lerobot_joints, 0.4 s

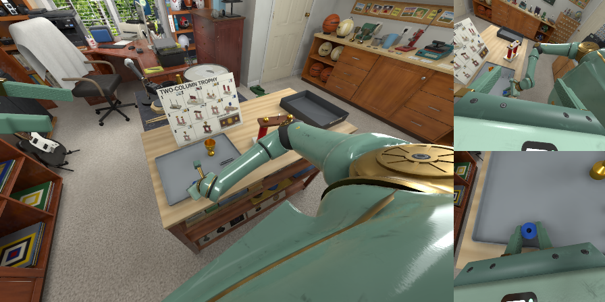R joints 61 35 -106 108 28 -76 -65, 447 -119 26, 64 10 -76, 16 -99 1, 28. L joints 74 38 -42 101 -81 88 -55, 429 58 487, -17 -91 -37, -98 12 15, 110. Torso joints 404. Camera 108 -45 618, 54 -38 -76, -58 -82 0
{"right_j1.pos": 60.5, "right_j2.pos": 35.1, "right_j3.pos": -105.6, "right_j4.pos": 108.0, "right_j5.pos": 28.0, "right_j6.pos": -76.5, "right_j7.pos": -65.1, "right_grip.pos": 25, "left_j1.pos": 74.4, "left_j2.pos": 37.6, "left_j3.pos": -42.4, "left_j4.pos": 100.5, "left_j5.pos": -81.1, "left_j6.pos": 87.6, "left_j7.pos": -54.6, "left_grip.pos": 100, "t1.pos": 404.1}

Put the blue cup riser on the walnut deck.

{"right_j1.pos": 63.0, "right_j2.pos": 39.4, "right_j3.pos": -104.9, "right_j4.pos": 114.1, "right_j5.pos": 31.7, "right_j6.pos": -80.3, "right_j7.pos": -63.7, "right_grip.pos": 16, "left_j1.pos": 74.2, "left_j2.pos": 37.6, "left_j3.pos": -42.4, "left_j4.pos": 100.6, "left_j5.pos": -81.1, "left_j6.pos": 87.5, "left_j7.pos": -54.7, "left_grip.pos": 100, "t1.pos": 405.7}
